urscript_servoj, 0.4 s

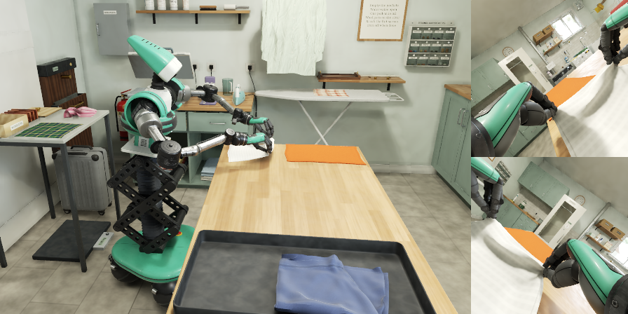R joints 61 52 -64 110 6 -37 64, 627 -107 203, 59 20 -78, 74 27 62, 0, tips 15 41 123, 21 52 126, 4 49 125, -12 47 122, -28 49 110. L joints 86 54 -93 109 -1 -36 87, 631 101 209, 59 -22 -78, -73 27 -63, 0, tips 17 -46 124, 23 -51 126, 7 -47 126, -13 -47 122, -28 -49 109. Torso joints 219. Base. Camera 661 -1931 879, -10 93 -37, 99 11 0
servoj([1.0605, 0.9037, -1.1193, 1.9263, 0.0994, -0.6473, 1.1217]) # right
rq_move(255) # right
set_thumb([0.015, 0.041, 0.123]) # right
set_index([0.021, 0.052, 0.126]) # right
set_middle([0.004, 0.049, 0.125]) # right
set_ring([-0.012, 0.047, 0.122]) # right
set_little([-0.028, 0.049, 0.110]) # right
servoj([1.5087, 0.9414, -1.6280, 1.9107, -0.0177, -0.6218, 1.5242]) # left
rq_move(255) # left
set_thumb([0.017, -0.046, 0.124]) # left
set_index([0.023, -0.051, 0.126]) # left
set_middle([0.007, -0.047, 0.126]) # left
set_ring([-0.013, -0.047, 0.122]) # left
set_little([-0.028, -0.049, 0.109]) # left
set_torso([0.219])
set_base([0.000, 0.000, 0.0000])

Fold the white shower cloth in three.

servoj([1.1330, 0.8857, -1.1739, 1.8706, 0.1792, -0.6415, 1.0876]) # right
set_thumb([0.019, 0.068, 0.109]) # right
set_index([0.019, 0.033, 0.117]) # right
set_middle([0.005, 0.040, 0.121]) # right
set_little([-0.028, 0.050, 0.110]) # right
servoj([1.5396, 0.8974, -1.6514, 1.8316, 0.0654, -0.5881, 1.4712]) # left
set_thumb([0.019, -0.076, 0.108]) # left
set_index([0.018, -0.030, 0.117]) # left
set_middle([0.005, -0.037, 0.120]) # left
set_base([0.000, 0.000, -0.0001])
